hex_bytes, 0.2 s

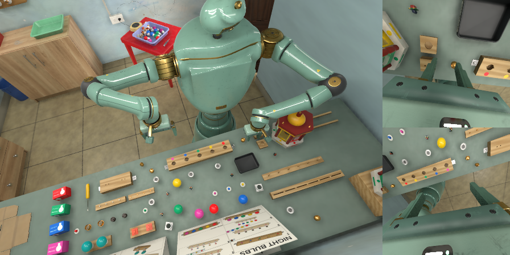R -214 733 396, 0 100 1, -98 0 -19, 110. L 222 963 480, 0 100 0, -98 0 -19, 44. Base. Camera 1042, -10 86 50, 99 11 0

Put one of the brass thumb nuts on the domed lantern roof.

8008008008008008000008038038048008008009987D47CD800
